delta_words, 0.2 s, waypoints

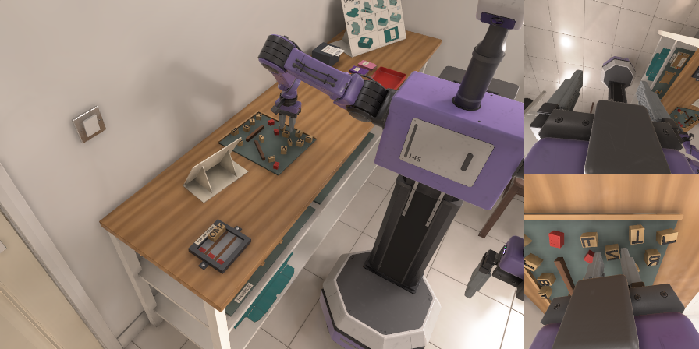R 102 979 1260, 0 100 0, 89 0 -46, 31. L 380 563 279, 0 100 0, -82 0 57, 94. Base. Camera 1033, 0 71 71, 100 0 0

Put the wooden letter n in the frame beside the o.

R down 16 tipaway 0 B500500500
